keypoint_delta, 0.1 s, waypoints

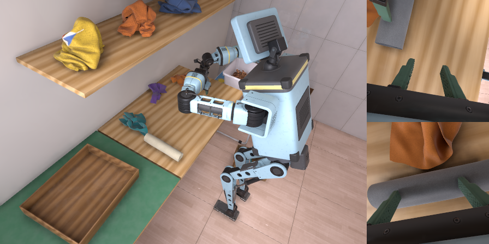R 224 1087 1569, -17 98 10, 51 0 86, 109. L 240 1028 1373, 24 89 40, 86 0 -51, 50. Base. Camera 1149, 7 69 72, 99 -10 0

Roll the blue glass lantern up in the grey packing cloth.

R488500507500500502500500502 L500500500 B500500500
